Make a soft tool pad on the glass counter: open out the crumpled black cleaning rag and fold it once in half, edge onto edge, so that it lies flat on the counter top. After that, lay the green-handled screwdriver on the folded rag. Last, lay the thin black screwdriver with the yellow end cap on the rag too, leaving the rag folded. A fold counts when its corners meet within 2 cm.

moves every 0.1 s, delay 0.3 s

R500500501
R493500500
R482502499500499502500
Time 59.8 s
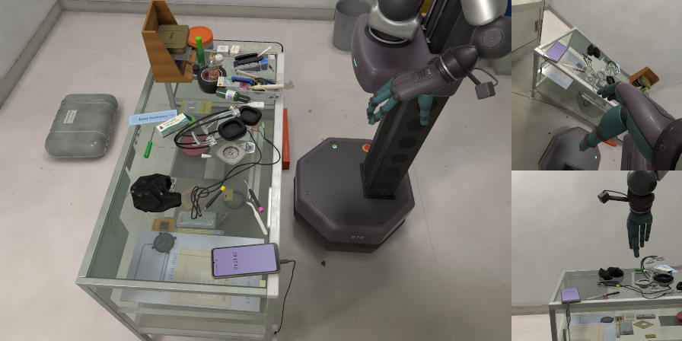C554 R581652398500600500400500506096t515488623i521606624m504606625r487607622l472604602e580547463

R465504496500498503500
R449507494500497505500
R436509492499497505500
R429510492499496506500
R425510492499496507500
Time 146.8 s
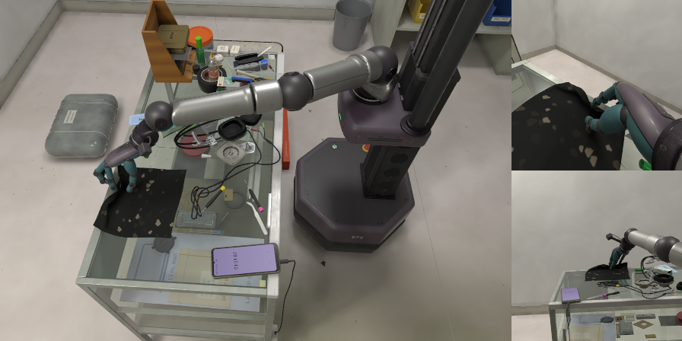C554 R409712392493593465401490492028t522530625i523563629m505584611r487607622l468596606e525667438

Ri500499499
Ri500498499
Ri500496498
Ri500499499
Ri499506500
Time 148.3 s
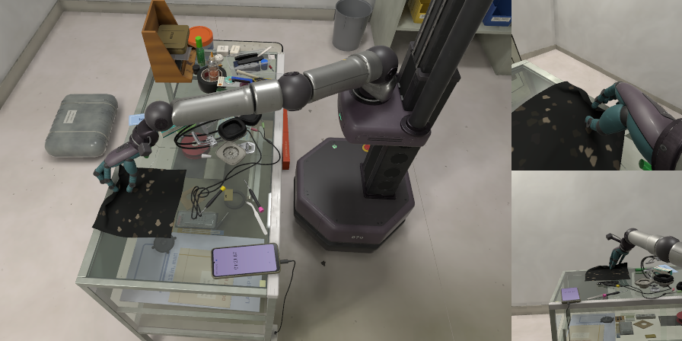C554 R409712392493593465401490492030t522530625i521567625m505584611r487607622l468596606e525667438

Ri500498500
Ri500494500
hold
Ri500495500
hold
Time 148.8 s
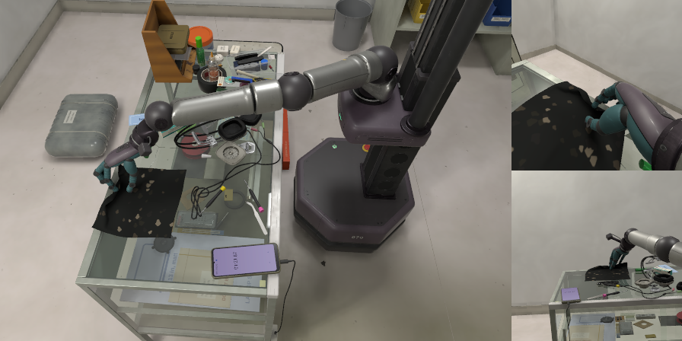C554 R409712392493593465401490492029t522530625i521565625m505584611r487607622l468596606e525667438

hold
hold
hold
hold
R499499501500501503500
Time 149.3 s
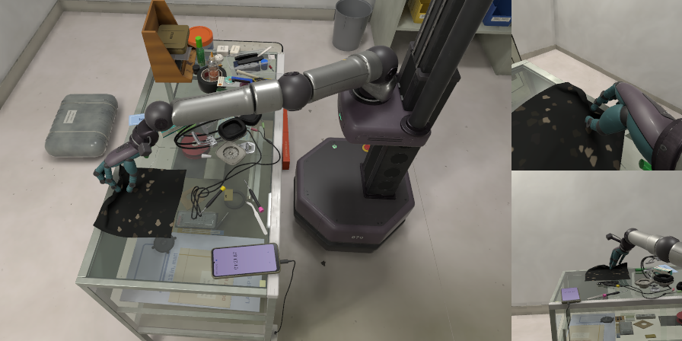C554 R409712392493593465401490492026t522530625i521560625m505584611r487607622l468596606e525667438

R497499501500503506500
R495500500500504508500
R494500500500505509500
R493500500500504508500
R493500501500504506500
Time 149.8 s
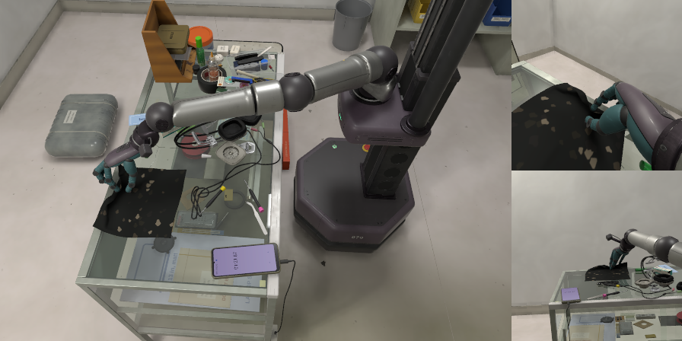C554 R408712392489593465401486495026t522530625i521560625m505584611r487607622l468596606e527667436

R494499501500503505500
R494499500500503504500
R494499500500503504500
R494500501501503503500
R494501501501503503500
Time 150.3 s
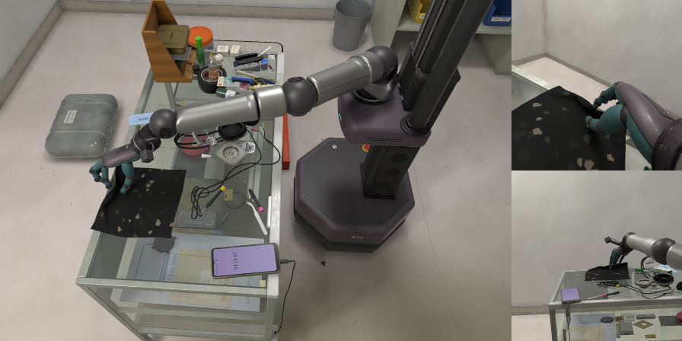C554 R404712392479592466403478499026t522530625i521560625m505584611r487607622l468596606e528668434

R495501501
R497500501501502502500
R499499501
hold
hold
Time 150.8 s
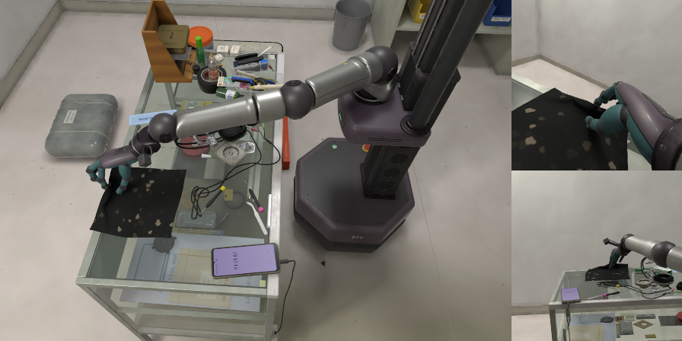C554 R402713392475591468403474503026t522530625i521560625m505584611r487607622l468596606e527672435

hold
hold
hold
Ri500496500
Ri500488496
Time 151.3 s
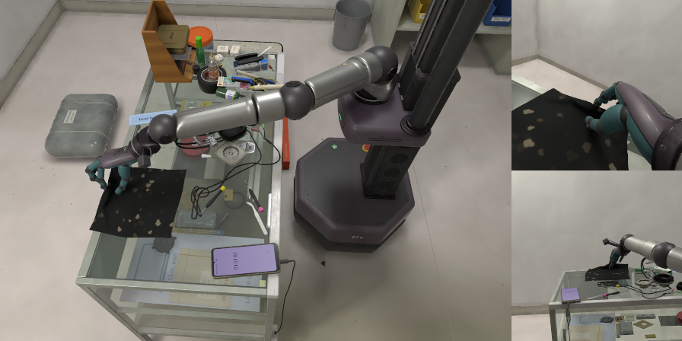C554 R401713392474591469404474503026t522530625i521560625m505584611r487607622l468596606e527672435

hold
Ri500490496
Ri500493496
hold
Ri500496497
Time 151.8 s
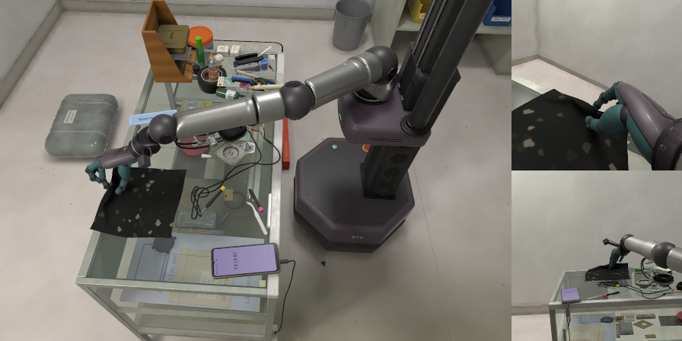C554 R401713392474591469404474503020t522530625i521548622m505584611r487607622l468596606e527672435

Ri499497497
Ri499497497
Ri499497497
Ri500497497
Ri500497497
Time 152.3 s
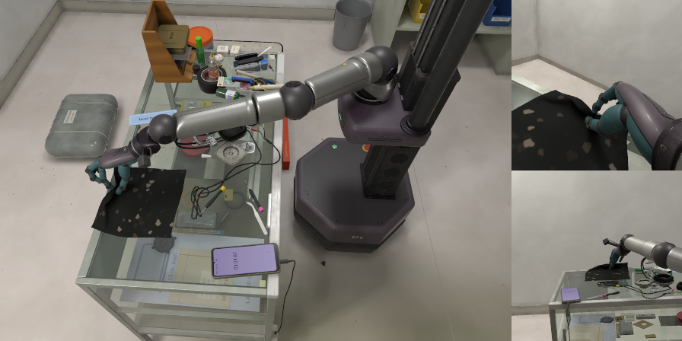C554 R401713392474591469404474503018t522529625i520542617m505584611r487607622l468596606e527672435

Ri500497497
Ri500497496
Ri500497496
Ri500497496
Ri500497496
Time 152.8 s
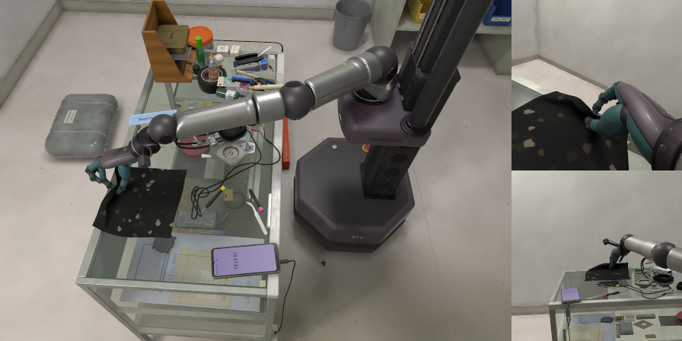C554 R401713392474591469404474503017t522529625i520539613m505584611r487607622l468596606e527672435

Ri500496496
Ri500497496
Ri499497496
Ri499497496
Ri500497496
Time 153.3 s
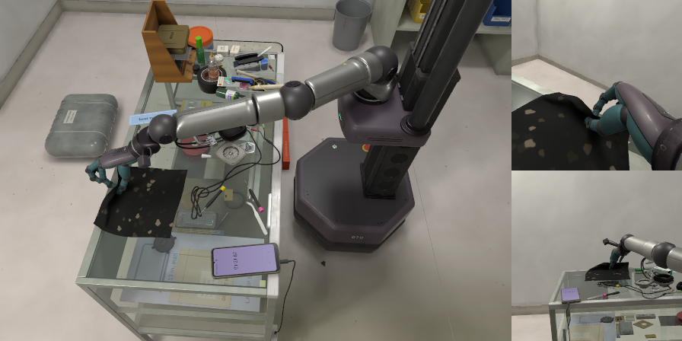C554 R401713392474591469404474503017t522528625i520537609m505584611r487607622l468596606e527672435

Ri500497496
Ri500497496
Ri500497496
Ri500497495
hold
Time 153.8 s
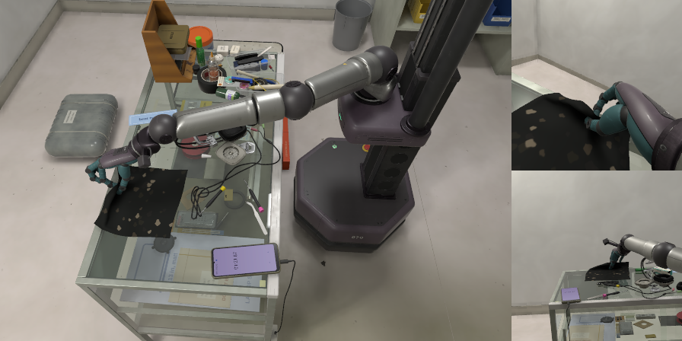C554 R401713392474591469404474503016t522528625i520535606m505584611r487607622l468596606e527672435

Ri500497495
Ri500497495
R502496501501500501500
R504491500504500504500i499497495
R506486499508501507500
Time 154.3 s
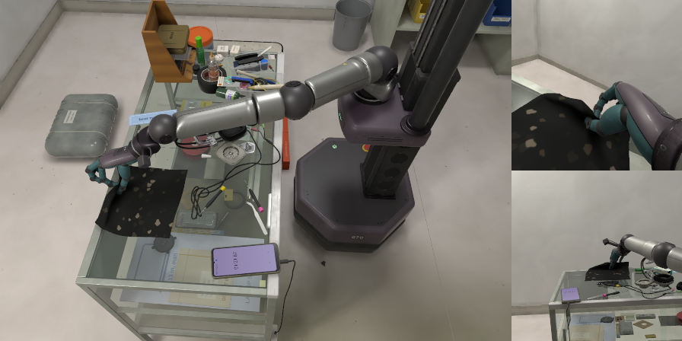C554 R401713392474591469404474503016t522528625i520534602m505584611r487607622l468596606e527672435

R508483499510501509500
R510482498510501510500
R511483499509501511500
R510485499508501510500
hold
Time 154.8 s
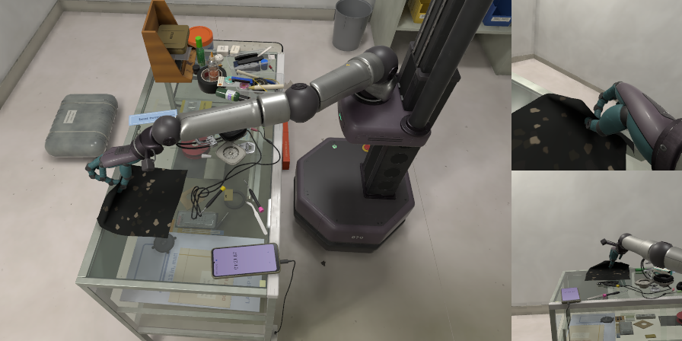C554 R403709392467592477406466501016t522528625i519534600m505584611r487607622l468596606e531670429

hold
hold
hold
hold
hold
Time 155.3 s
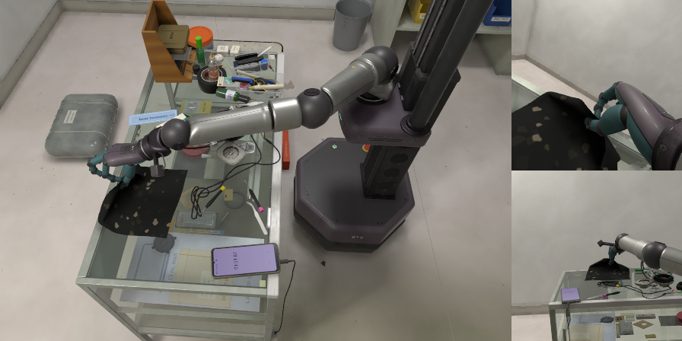C554 R404705392459590484409458499016t522528625i519534600m505584611r487607622l468596606e537669424

hold
hold
hold
hold
R504495498504493501500e500496500
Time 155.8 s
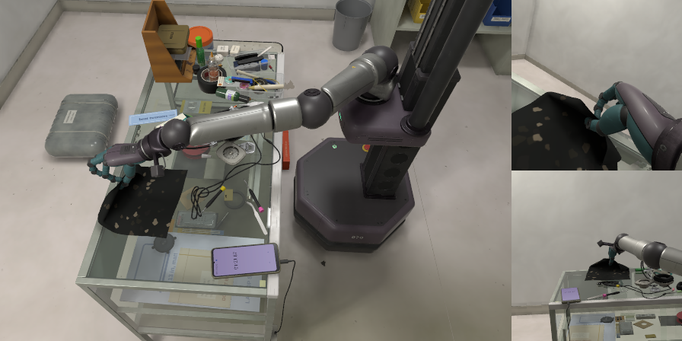C554 R405705392459590484409458499016t522528625i519534600m505584611r487607622l468596606e537669424

R506490495508486501500
R508486493512481502500
R508485493513479502500
R510485493512478501500
R513485494510477499500
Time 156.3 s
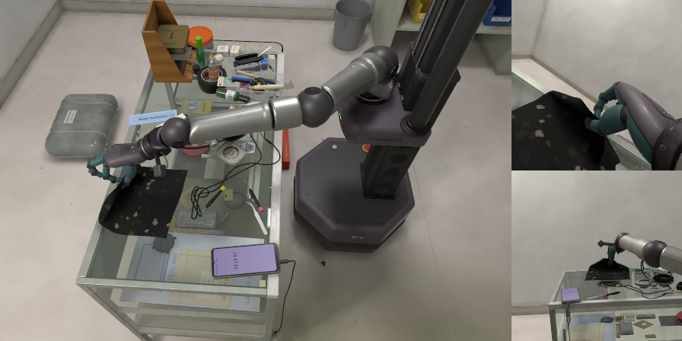C554 R406704390460590486410458487016t522528625i519534600m505584611r487607622l468596606e537666425

R518485495508477496500
R523486495506476493500
R526486495505476491500i500498498
R527486496504476490500
R527486496503477490500
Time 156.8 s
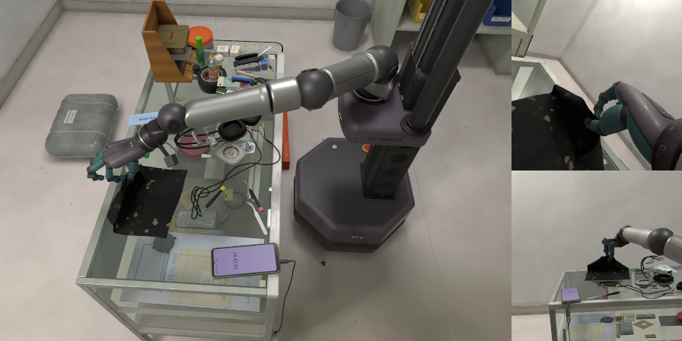C554 R411699388466593487418464456016t522528625i519534600m505584611r487607622l468596606e536655431

R525488497503479491500
R518491498502485493500
R511494499501491496500
hold
hold
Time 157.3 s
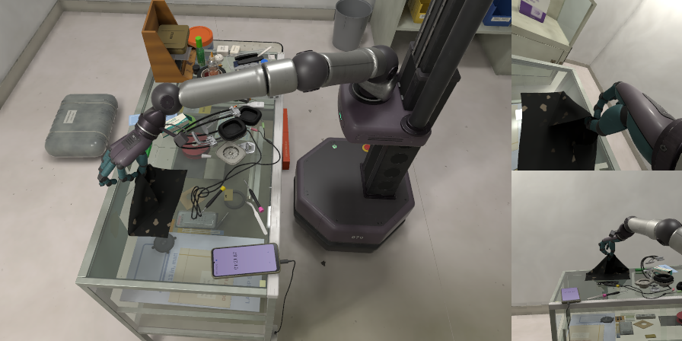C554 R421695385482597484431476432016t522528625i519534600m505584611r487607622l468596606e532649438

hold
hold
hold
hold
R494504502498500503500
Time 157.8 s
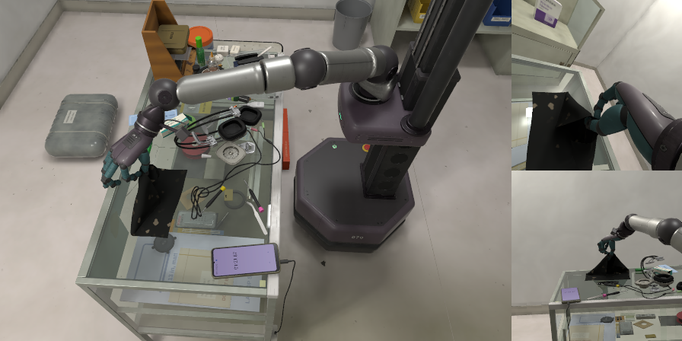C554 R422694385485597484433478429016t522528625i519534600m505584611r487607622l468596606e532649439

R486509501495500506500
R477515501493500510500
R472518500491501512500e486520507
R470519500490501513500e484524508
R470519501490501513500
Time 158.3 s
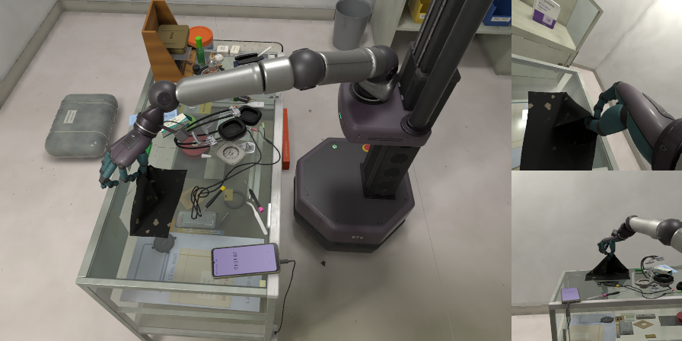C554 R418696385480596480434472430016t522528625i519534600m505584611r487607622l468596606e530651440

R474519502491502511500
R479517503492504507500
R488515503494508499500
R496514504495512491500
R502513504496515486500
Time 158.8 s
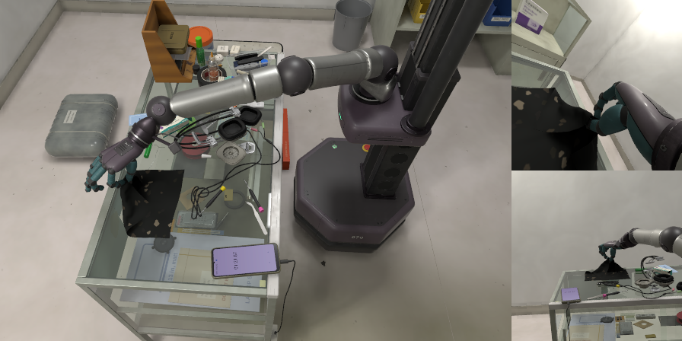C554 R407704385465589470439454436016t522528625i519534600m505584611r487607622l468596606e524659443

R506512504497517484500
R506511504497517484500
R504510502498517487500
R500507499500518495500
R496504494503518504500
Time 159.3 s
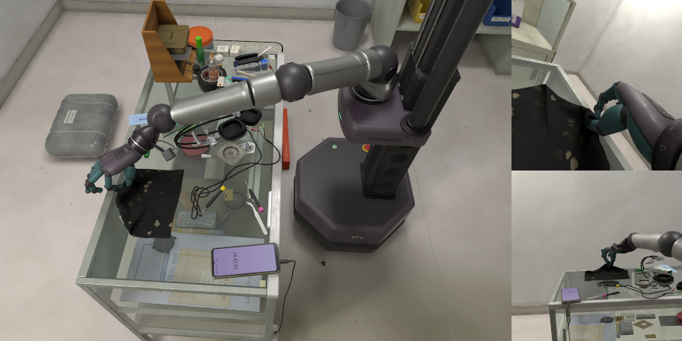C554 R407710386474592470421462451016t522528625i519534600m505584611r487607622l468596606e525663441

R493499490505518511500
R492497489505517514500
R494497491504512511500
hold
R500497498
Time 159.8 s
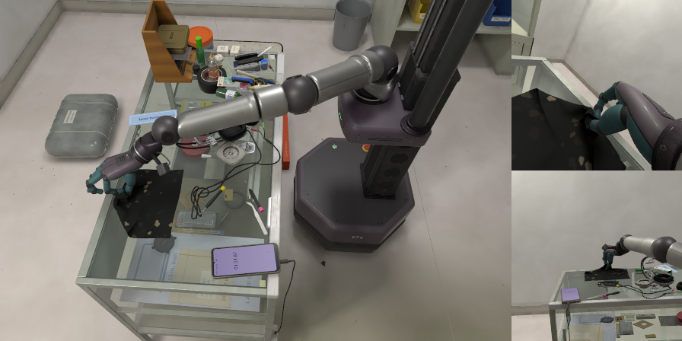C554 R404712384466592480413461470016t522528625i519534600m505584611r487607622l468596606e529668432

hold
hold
hold
Rt500496500i500500503
Ri501508508
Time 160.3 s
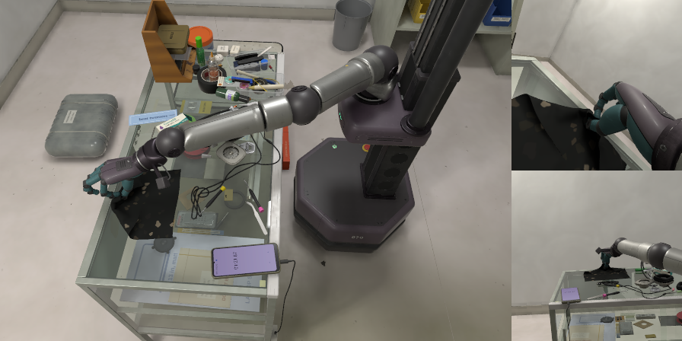C554 R403711383460590484414457474016t522528625i519534600m505584611r487607622l468596606e531672430

hold
Ri501508507
Ri501509507
Ri500509506
Ri500510506
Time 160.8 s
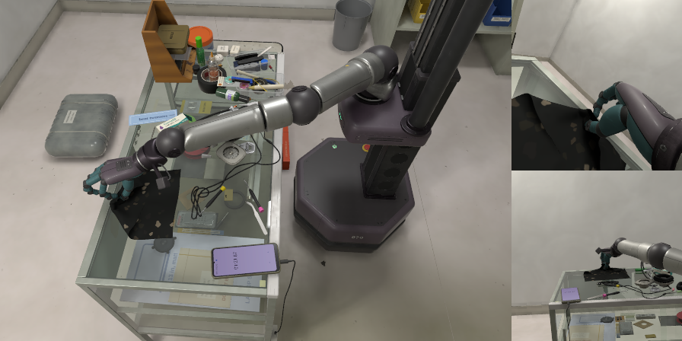C554 R403711383460590484414457474023t522524625i520541608m505584611r487607622l468596606e531672430

Ri500507505
Ri500505504
Ri500504503
Ri500504503
hold
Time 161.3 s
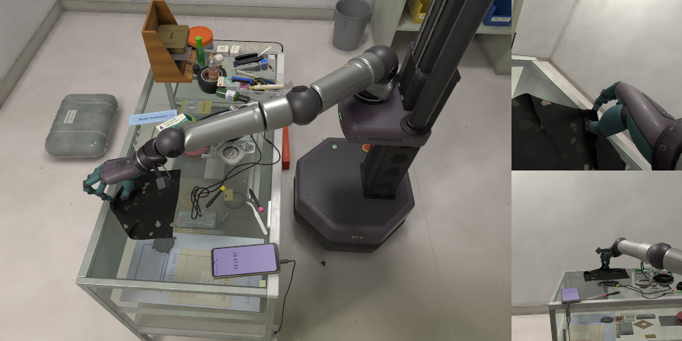C554 R403711383460590484414457474030t522524625i521554617m505584611r487607622l468596606e531672430

Ri500503502
Ri500503502
R502498501i500503502
R504491502i500503502
R508484504i500503502
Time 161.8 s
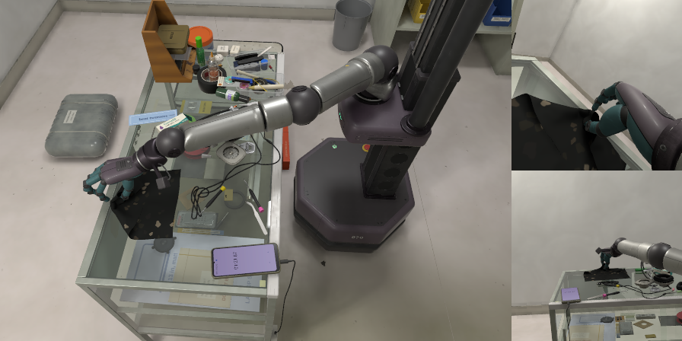C554 R403711383460590484414457474033t522524625i521559621m505584611r487607622l468596606e531672430

R513477504i500503502
R518475503i500503502
R524481499503497495500i500503501
R530488494506493490500e512480495
R535495490508490485500
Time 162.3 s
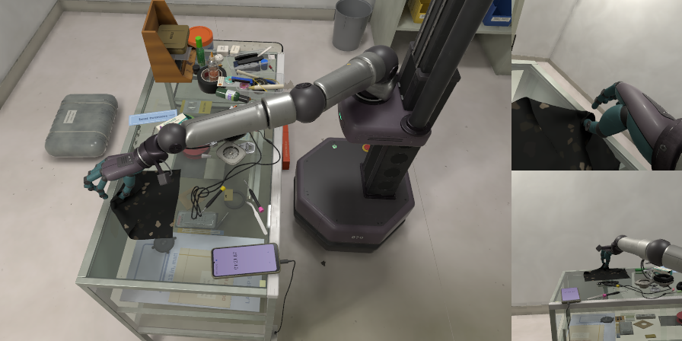C554 R406706384459590484414457474035t522524625i521564625m505584611r487607622l468596606e535665427

R537499488509489484500
R535501488508490485500
R530502489507491487500
R520501493505494491500
hold
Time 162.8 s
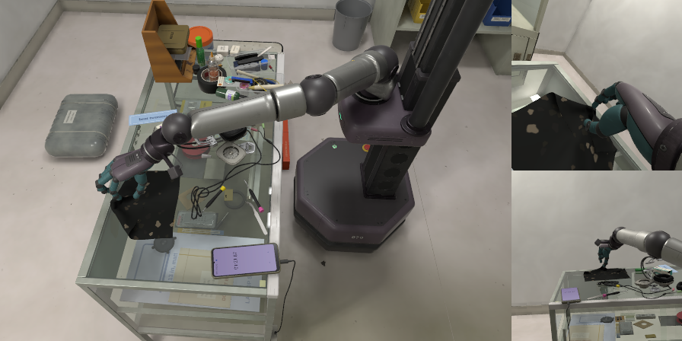C554 R419704380476597489411474462036t522524625i521566625m505584611r487607622l468596606e539658426

R505499500
hold
R502499501
hold
Rt500498500i500507500
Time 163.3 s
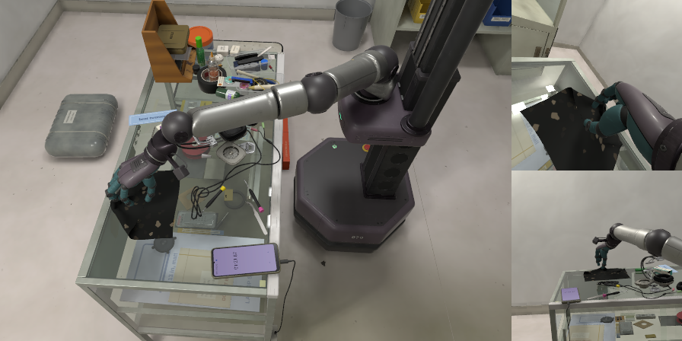C554 R424705378485598492412483456036t522524625i521566625m505584611r487607622l468596606e538657427

Rt499511500i500508500
Ri500509500
hold
hold
hold
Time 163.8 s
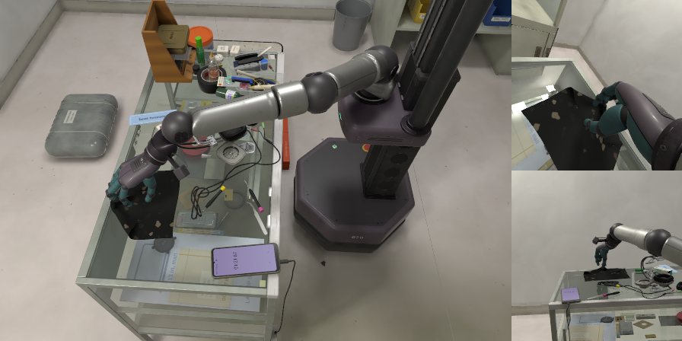C554 R424705378485599492412483456033t521531625i521574625m505584611r487607622l468596606e538657426

hold
hold
hold
hold
R501503501507497501500
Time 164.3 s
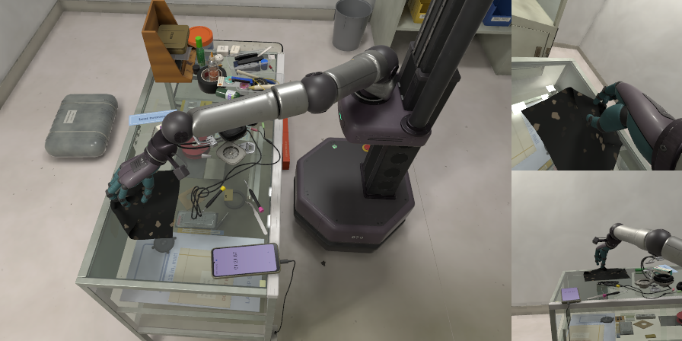C554 R424705378485599492412483456030t521535625i521577625m505584611r487607622l468596606e538657426

R500508502514494503500
R499512503520492504500
R499514503522491504500
R499513503522491504500
R500514503520492503500
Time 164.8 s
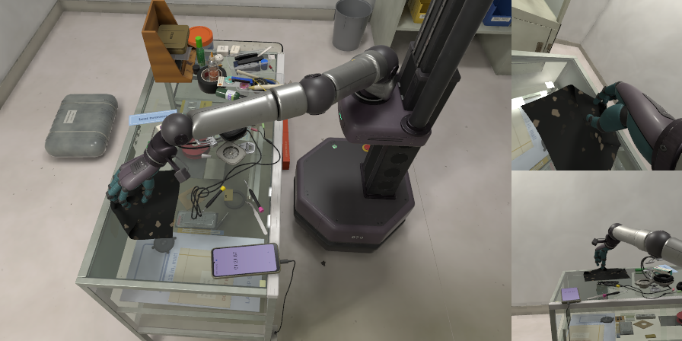C554 R424707379483599502414486450030t521535625i521577625m505584611r487607622l468596606e537660427

R501513502514494503500
R501512502
R502508501
hold
R501501501
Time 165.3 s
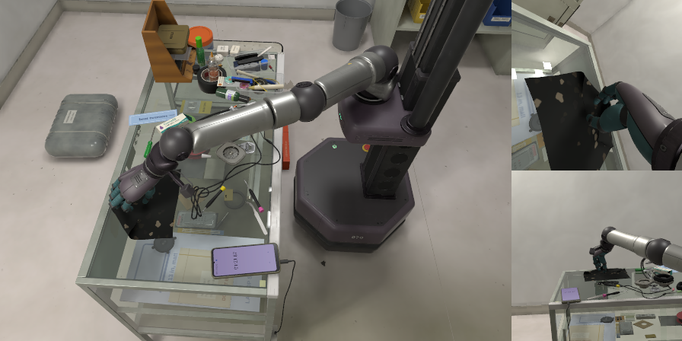C554 R423712380478595523420496440030t521535625i521577625m505584611r487607622l468596606e533668428

Rt501500500
R501500502t502501499
Rt502498499
Rt502497499
Rt502498499
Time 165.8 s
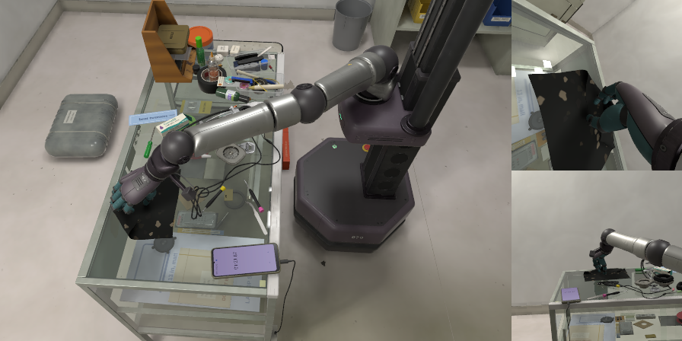C554 R423713380477594524420496440030t521535625i521577625m505584611r487607622l468596606e533668428

Rt502502498
R501500501
R501501501t502502499
Rt497501499
Rt497501499
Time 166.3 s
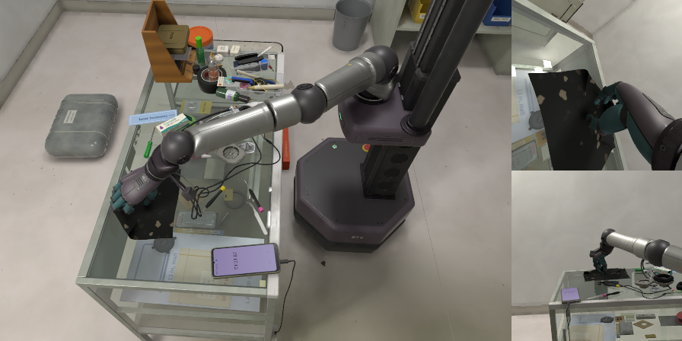C554 R423714380477594524420496440029t523535622i521577625m505584611r487607622l468596606e533668428

hold
Rt498501499
Rt497501500i501500501
Rt497501500
Rt497501500i501499501
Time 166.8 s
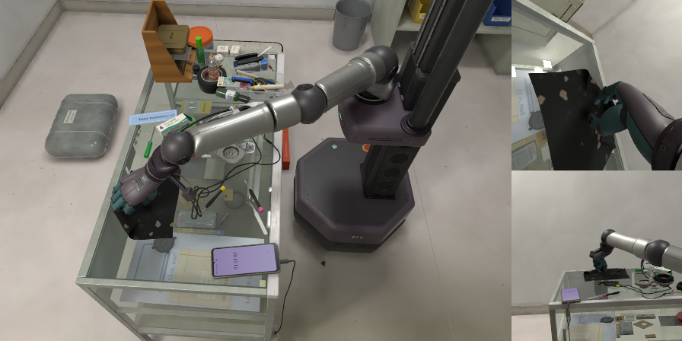C554 R423714380477594524420496440028t520537621i521576625m505584611r487607622l468596606e533668428

R502501501i501500501
R502502501
Ri500501500
Ri500502499
Ri500505499
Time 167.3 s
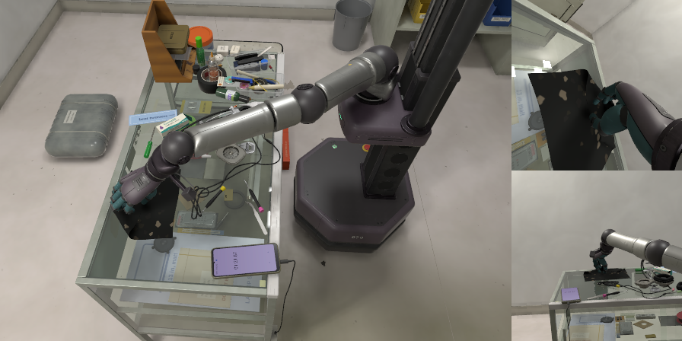C554 R423714380477594524420496440026t517538621i521576626m505584611r487607622l468596606e534668428

Ri500505499
Ri500505499
R501501501i500503499
Ri501500500
Ri501496501
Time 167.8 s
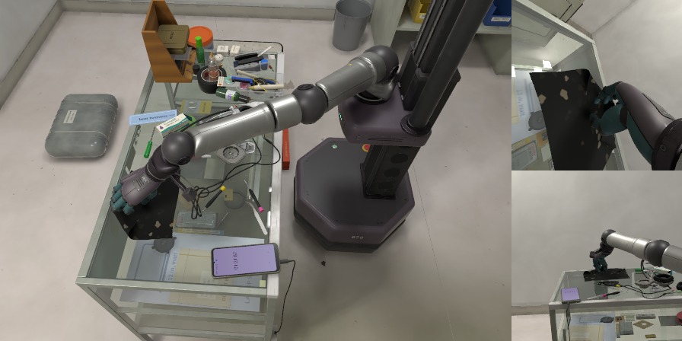C554 R423714380477594524420496440028t517538621i521579625m505584611r487607622l468596606e534668427

Ri502494501
R502499501i502494501
R502492501i502494501
R502485500499500499500i500495501
R502481493494501501500i499498501
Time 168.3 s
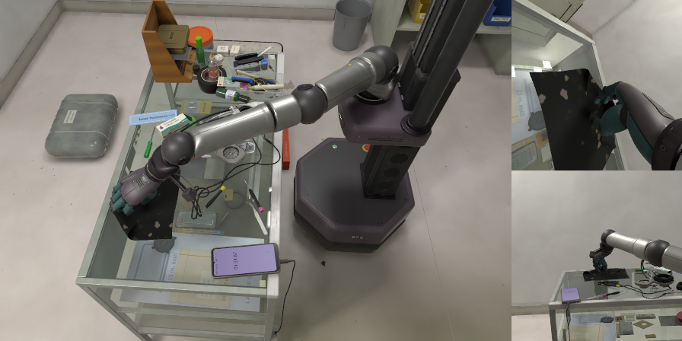C554 R423714380477594524420496440026t517538621i522576625m505584611r487607622l468596606e534668428

R502482484488503504500i498502500
R503488475482504506500i499504499
R503494470478505507500e520496482
R503498468476505507500e520500482
R502499467475506508500i500501500
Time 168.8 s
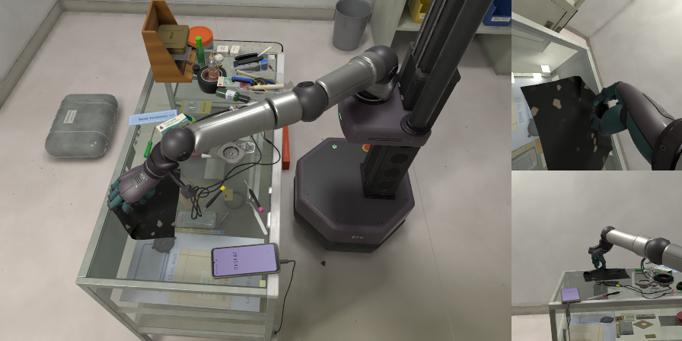C554 R423709376475596515419488442025t516538621i521574626m505584611r487607622l468596606e535665426

R502502469477505508500
R502506472479505507500
R501512479485503506500
R501517486490502505500
R500514493
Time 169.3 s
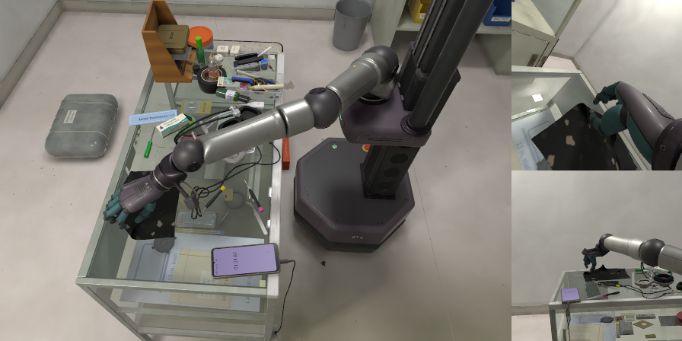C554 R423709362466593488418464455026t516538621i521576625m505584611r487607622l468596606e542666420

R501508497
hold
R501500501500500501500
R501499501
R501499501
